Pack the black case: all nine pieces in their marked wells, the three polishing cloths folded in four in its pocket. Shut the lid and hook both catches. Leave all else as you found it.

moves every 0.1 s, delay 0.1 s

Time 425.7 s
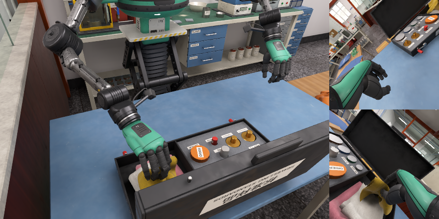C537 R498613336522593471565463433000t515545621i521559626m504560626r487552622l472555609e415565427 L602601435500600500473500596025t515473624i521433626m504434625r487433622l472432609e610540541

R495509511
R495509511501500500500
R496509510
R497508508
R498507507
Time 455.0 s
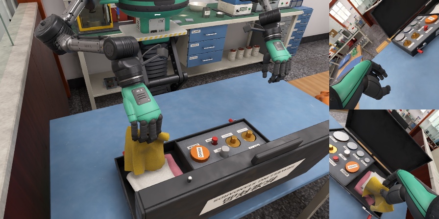C537 R490596354495600508554509416000t516545621i519560626m504558625r487552622l472554609e412556423 L602601435500600500473500596025t515473624i521433626m504434625r487433622l472432609e610540541

R492495521
R492496522501502500500
R491498523
R491501523500502501500e482494508
R491503522
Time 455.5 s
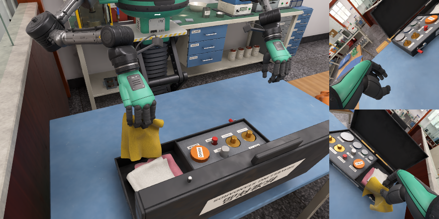C537 R486594364495600509552510415000t516545621i519560626m504558625r487552622l472554609e405556426 L602601435500600500473500596025t515473624i521433626m504434625r487433622l472432609e610540541

R492506520501501500500
R493510518501501500500
R495515513
R497517508
R498515504
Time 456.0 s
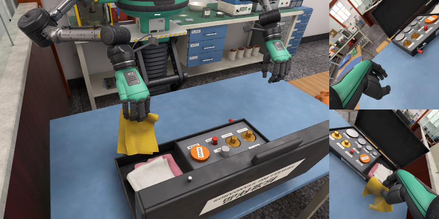C537 R482598374495599509550510414000t516545621i519560626m504558625r487552622l472554609e397554431 L602601435500600500473500596025t515473624i521433626m504434625r487433622l472432609e610540541

R499510501
hold
R500501500
hold
hold
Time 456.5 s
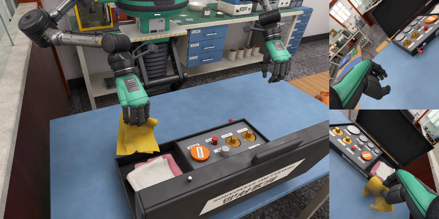C537 R482603375495599509550510414000t516545621i519560626m504558625r487552622l472554609e397555432 L602601435500600500473500596025t515473624i521433626m504434625r487433622l472432609e610540541

hold
hold
hold
hold
hold
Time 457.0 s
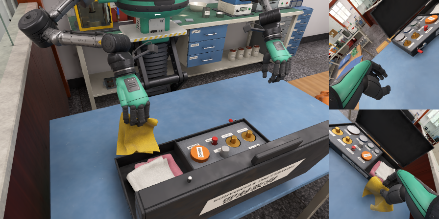C537 R482603375495599509550510414000t516545621i519560626m504558625r487552622l472554609e397555432 L602601435500600500473500596025t515473624i521433626m504434625r487433622l472432609e610540541

hold
hold
hold
R499499502
R499498504
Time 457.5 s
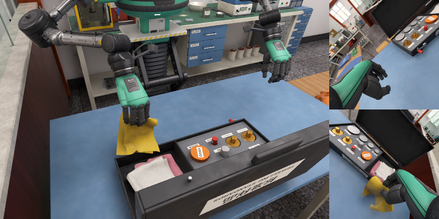C537 R482603375495599509550510414000t516545621i519560626m504558625r487552622l472554609e396555432 L602601435500600500473500596025t515473624i521433626m504434625r487433622l472432609e610540541

R498497507
R497496510
R496496511500501500500
R496497511
R496498511
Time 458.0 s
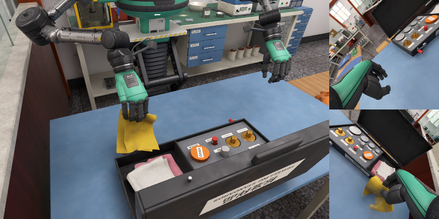C537 R481601379495599509550510414000t516545621i519560626m504558625r487552622l472554609e394553433 L602601435500600500473500596025t515473624i521433626m504434625r487433622l472432609e610540541

R496498511
R497499509
R498499506
R499500503
hold
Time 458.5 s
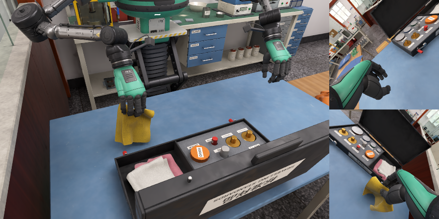C537 R479601383495599509549510414000t516545621i519560626m504558625r487552622l472554609e391551435 L602601435500600500473500596025t515473624i521433626m504434625r487433622l472432609e610540541

hold
hold
hold
hold
hold
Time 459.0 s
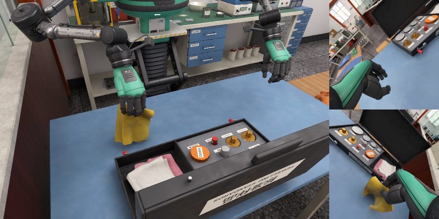C537 R479601383495599509549510414000t516545621i519560626m504558625r487552622l472554609e391551435 L602601435500600500473500596025t515473624i521433626m504434625r487433622l472432609e610540541

hold
hold
hold
hold
hold
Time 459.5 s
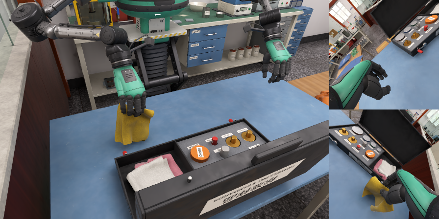C537 R479601383495599509549510414000t516545621i519560626m504558625r487552622l472554609e391551435 L602601435500600500473500596025t515473624i521433626m504434625r487433622l472432609e610540541

hold
hold
hold
hold
hold
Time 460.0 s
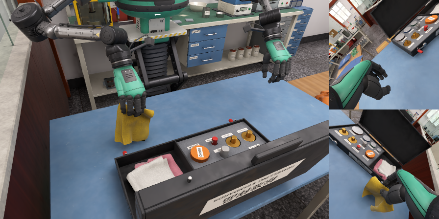C537 R479601383495599509549510414000t516545621i519560626m504558625r487552622l472554609e391551435 L602601435500600500473500596025t515473624i521433626m504434625r487433622l472432609e610540541

hold
R501500498
R502500496
R503500495
R504500493
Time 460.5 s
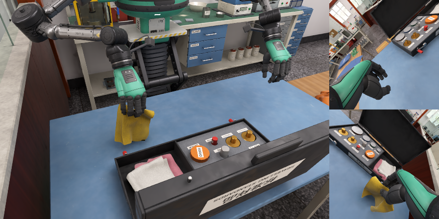C537 R479601382495599509549510414000t516545621i519560626m504558625r487552622l472554609e392552435 L602601435500600500473500596025t515473624i521433626m504434625r487433622l472432609e610540541

R504500491
R505500488
R506501487
R507501485
R508502484
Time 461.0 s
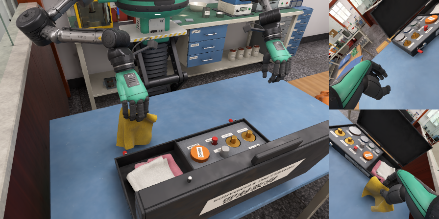C537 R482601378495599509549510414000t516545621i519560626m504558625r487552622l472554609e395554433 L602601435500600500473500596025t515473624i521433626m504434625r487433622l472432609e610540541

R508502483
R508503484
R508503484
R507503484
R507503483
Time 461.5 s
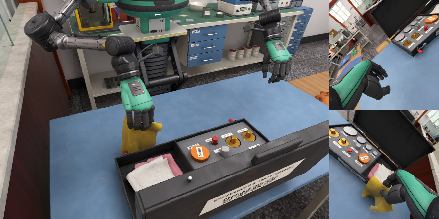C537 R486603369495599509549511414000t516545621i519560626m504558625r487552622l472554609e403558429 L602601435500600500473500596025t515473624i521433626m504434625r487433622l472432609e610540541

R507504484
R507505484
R507505484
R507506484
R506506484
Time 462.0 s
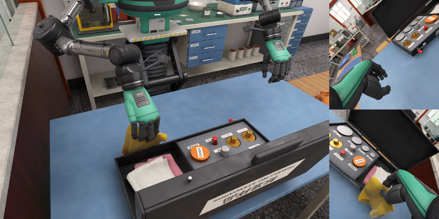C537 R490605360495599509549510414000t516545621i519560626m504558625r487552622l472554609e411560425 L602601435500600500473500596025t515473624i521433626m504434625r487433622l472432609e610540541

R506507484
R506507484
R506509485499500499500
R505509485
R505509486
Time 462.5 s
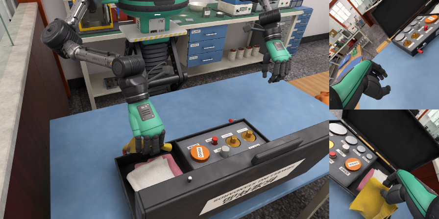C537 R493609352495599509549510414000t516545621i519560626m504558625r487552622l472554609e417561423 L602601435500600500473500596025t515473624i521433626m504434625r487433622l472432609e610540541

R505509485499500500500
R506509485498500500500
R505509485
R505508485499500499500
R505508485499500499500
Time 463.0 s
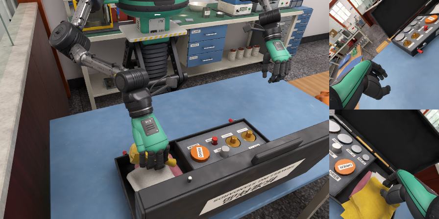C537 R496614344496600507550509414000t516545621i519560626m504558625r487552622l472554609e425562421 L602601435500600500473500596025t515473624i521433626m504434625r487433622l472432609e610540541

R505508485
R506507485498500499500
R506507485
R505508485
R506507485499500500500
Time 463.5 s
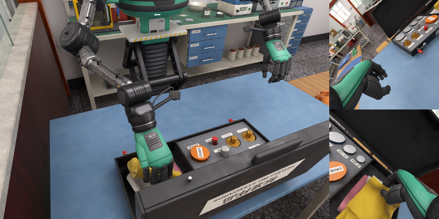C537 R499619335497600506550506414000t516545621i519560626m504558625r487552622l472554609e435560418 L602601435500600500473500596025t515473624i521433626m504434625r487433622l472432609e610540541

R505506487
R504505488499500500500
R504504490
R503504493
R503502494499500499500
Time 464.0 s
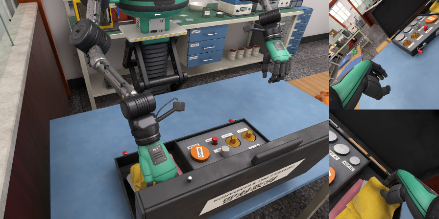C537 R501622329497600505550506414000t516545621i519560626m504558625r487552622l472554609e444557417 L602601435500600500473500596025t515473624i521433626m504434625r487433622l472432609e610540541

R501502496
R501500497
R500500499
hold
hold
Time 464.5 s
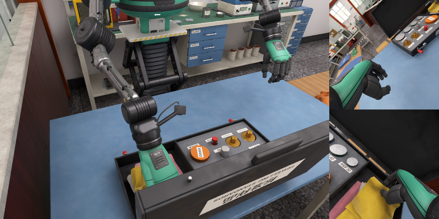C537 R502623327498600504550505414000t516545621i519560626m504558625r487552622l472554609e446556416 L602601435500600500473500596025t515473624i521433626m504434625r487433622l472432609e610540541

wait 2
R499498500
R499496501
R499493503
R498490505
R498487507
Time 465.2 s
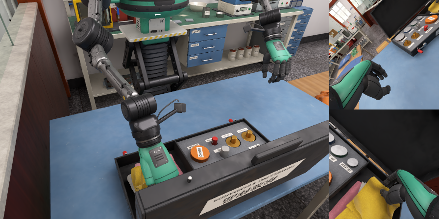C537 R502620328498600504550504414000t516545621i519560626m504558625r487552622l472554609e443557417 L602601435500600500473500596025t515473624i521433626m504434625r487433622l472432609e610540541

R497486508501500501500
R496485509501499501500e484498499
R495486510501499501500
R495487511501499501500
R496487511502499501500
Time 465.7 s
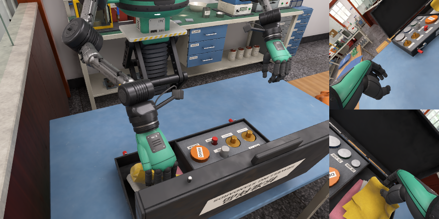C537 R500614333496600505551506414000t516545621i519560626m504558625r487552622l472554609e436557417 L602601435500600500473500596025t515473624i521433626m504434625r487433622l472432609e610540541

R495488512502498500500
R494489513
R494490513501499501500
R494491514502499501500
R493492514502499501500
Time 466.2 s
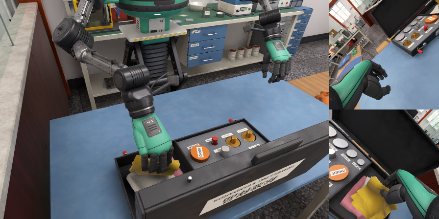C537 R497608339495600507553508415000t516545621i519560626m504558625r487552622l472554609e428558418 L602601435500600500473500596025t515473624i521433626m504434625r487433622l472432609e610540541

R493493515501499501500
R493495515501499501500
R493496515
R493498514
R494499511
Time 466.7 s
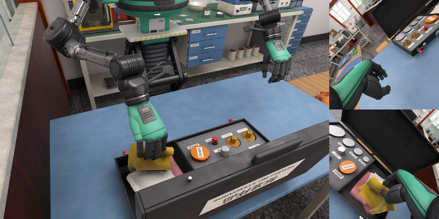C537 R493605347494599508554510416000t516545621i519560626m504558625r487552622l472554609e421558420 L602601435500600500473500596025t515473624i521433626m504434625r487433622l472432609e610540541

R496500508
R498500505
hold
hold
hold
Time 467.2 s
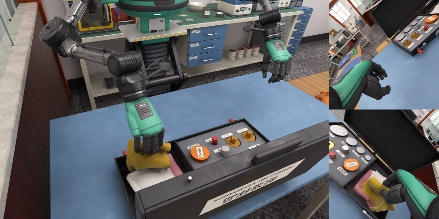C537 R492605350494599508554510416000t516545621i519560626m504558625r487552622l472554609e417559422 L602601435500600500473500596025t515473624i521433626m504434625r487433622l472432609e610540541

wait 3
R500501499
R500502498
R502504496
R503505494
R504506492
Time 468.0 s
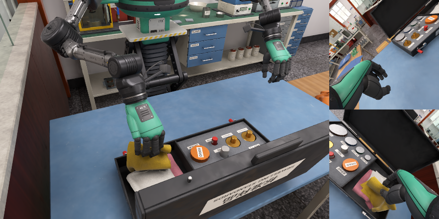C537 R492606349494599509554510416000t516545621i519560626m504558625r487552622l472554609e418559422 L602601435500600500473500596025t515473624i521433626m504434625r487433622l472432609e610540541

R505506490
R506506489
R505506489
R505506488
R505506488
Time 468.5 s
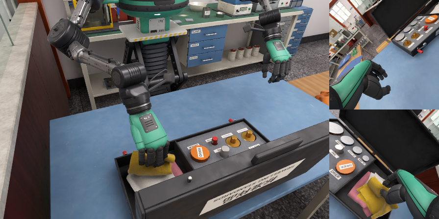C537 R495610343494599509554511416000t516545621i519560626m504558625r487552622l472554609e425559420 L602601435500600500473500596025t515473624i521433626m504434625r487433622l472432609e610540541

R506507489
R505508489
R504509490500500499500
R504510491
R504510492
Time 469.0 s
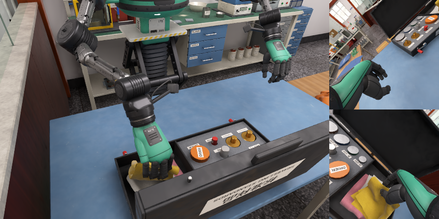C537 R497614338495599509554510416000t516545621i519560626m504558625r487552622l472554609e431559418 L602601435500600500473500596025t515473624i521433626m504434625r487433622l472432609e610540541

R504511492
R503512493
R503512493
R502510494
R502508496
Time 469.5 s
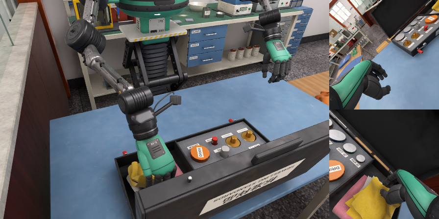C537 R499620334495599509554510416000t516545621i519560626m504558625r487552622l472554609e438558417 L602601435500600500473500596025t515473624i521433626m504434625r487433622l472432609e610540541

R501506498
R501504499
R500502499
hold
hold
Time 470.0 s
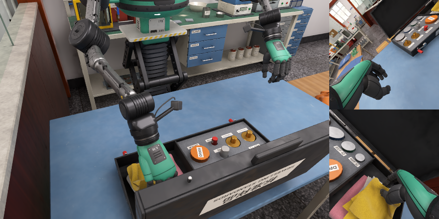C537 R500623333495599509554510416000t516545621i519560626m504558625r487552622l472554609e441558417 L602601435500600500473500596025t515473624i521433626m504434625r487433622l472432609e610540541

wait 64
R500500499
Rt502516493i501484494m500494497r500502500l500502500
R501500498t500499500i502493498m500499499r500506500l500506500
R502500498t499490503i502499499m500502500r500508500l499507500
R502499498t498484503i501503499m500505500r500508500l501506500
R501499498t498487503i500502500m500503501r500504500l500504500
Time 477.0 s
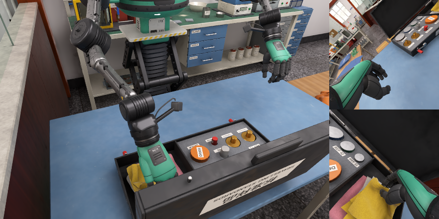C537 R500623332495599509554510416004t516540623i521558625m504559625r487559622l472560609e443557417 L602601435500600500473500596025t515473624i521433626m504434625r487433622l472432609e610540541

R500500498t499490501i500506500m500505500r500506500l500506500
R501501498t500498500i500502500m500502500r500503500l500504500
Rt500497500i500505500m500504500r500505500l500506500
R501500499t500499499i500502500m500502500r500502500l500502500
R501499498t500496500i500504500m500504500r500504500l500504500
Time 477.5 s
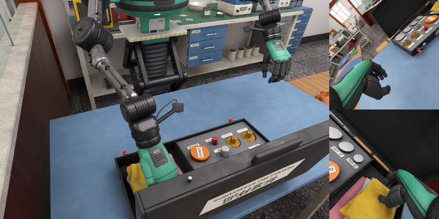C537 R501623331495599509554510416021t515529625i521564625m504565625r487565622l473567609e445557416 L602601435500600500473500596025t515473624i521433626m504434625r487433622l472432609e610540541

R502500498t500498500i500502500m500502500r500502500l500502500
R501500498t500496500i500504500m500504500r500504500l500504500
R501500499
hold
R500500500
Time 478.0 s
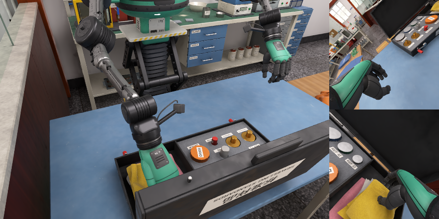C537 R501623330495599509554510416030t514524624i521569625m504570625r487570622l472572609e447556416 L602601435500600500473500596025t515473624i521433626m504434625r487433622l472432609e610540541

hold
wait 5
R500496500
R500492500
R499484500
R499478500
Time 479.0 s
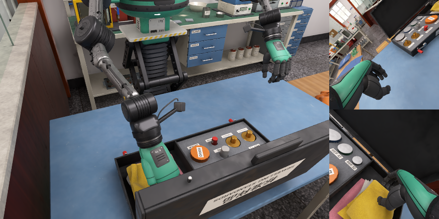C537 R501621330495599509554510416032t514523624i521570625m504570625r487571622l472572609e446556416 L602601435500600500473500596025t515473624i521433626m504434625r487433622l472432609e610540541

R498473500498499499500
R498472501497499498500
R497472502495498496500e473500501
R497471502492497494500
R495472503490496493500
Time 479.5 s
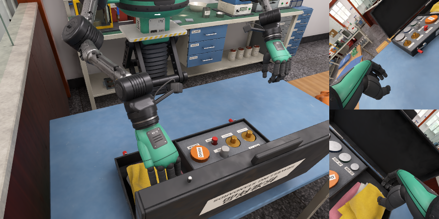C537 R500606330500600500556500417032t514523624i521570625m504570625r487571622l472572609e434556416 L602601435500600500473500596025t515473624i521433626m504434625r487433622l472432609e610540541

R496472504490496492500
R495472503490496492500
R496472503491497493500
R495473503492497494500
R496476503494498495500
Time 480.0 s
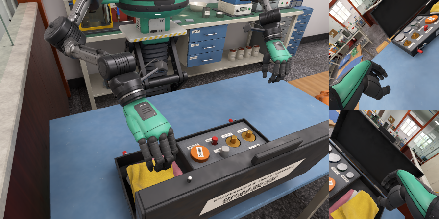C537 R499593331512598485560481422032t514523624i521570625m504570625r487571622l472572609e422557419 L602601435500600500473500596025t515473624i521433626m504434625r487433622l472432609e610540541

R497482501496499497500
R498489500
R499494500
hold
hold
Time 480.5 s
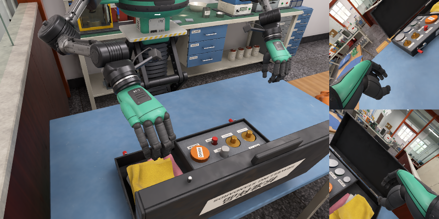C537 R498586332516597480560475424032t514523624i521570625m504570625r487571622l472572609e417556420 L602601435500600500473500596025t515473624i521433626m504434625r487433622l472432609e610540541

hold
R502497501t501498500i500503500m500502500r500503500l500503500
R505493501t501497500m500503500
R511486502t500495500i500504500m500505500r500504500l500505500
R517480502t500497500m500502500r500502500l500502500
R522475502498502499500t500495500i500504500m500504500r500504500l500505500
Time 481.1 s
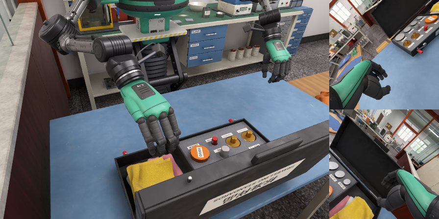C537 R501582332516597480560475424039t515520624i521574625m504574625r487574622l472576610e419556419 L602601435500600500473500596025t515473624i521433626m504434625r487433622l472432609e610540541

R525473502496504498500t500498500m500502500r500502500l500502500
R529473501495506497500t500495500i500505500m500505500r500505500l500505500
R530475499494506496500t500498500i500502500m500502500r500502500l500502500
R531478497493507495500t500495500i500505500m500505500r500506500l500505500
R532481495492507495500t500498500i500502500m500502500r500502500l500502500
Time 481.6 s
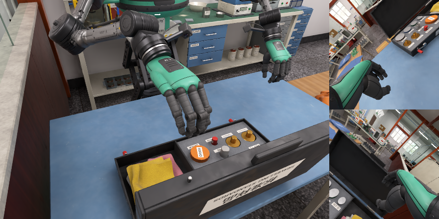C537 R515568332518594471552466422049t515515624i521579625m504579625r487579622l472581610e428554416 L602601435500600500473500596025t515473624i521433626m504434625r487433622l472432609e610540541

R534483492492507496500t500494500i500505500m500506500r500506500l500505500
R534486489493507496500t500498500i500501500m500502500r500501500l500501500
R534490486493507496500t500494500i500506500m500506500r500506500l501505499
R533495483494506496500t500498500i500502500m500501500r500502500l500501500
R531500479495505497500t500494500i500506500m500506500r500506500l500505499
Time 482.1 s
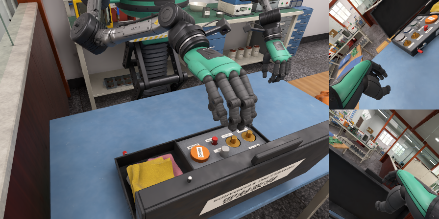C537 R532561326521588457539453421061t515509624i522585625m504585625r487585622l472587609e444553414 L602601435500600500473500596025t515473624i521433626m504434625r487433622l472432609e610540541

R529503476496504498500m500504500
R524507477l500503499
R519508479
R512507484
R506504490
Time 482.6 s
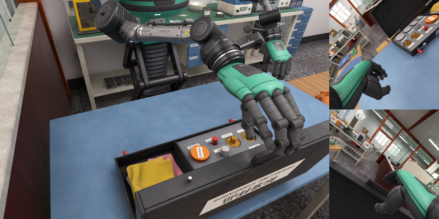C537 R545563314521586453535449421069t515505624i522589625m504589625r487590622l472591608e464545415 L602601435500600500473500596025t515473624i521433626m504434625r487433622l472432609e610540541

R501502495
hold
hold
hold
R499503500
R499506501
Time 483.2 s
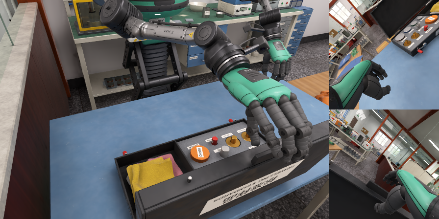C537 R546564312521586453535448422070t515505624i522589625m504589625r487590622l472591608e469541415 L602601435500600500473500596025t515473624i521433626m504434625r487433622l472432609e610540541

R498509503
R498511503499500499500
R498512503
R499511503
R499509504
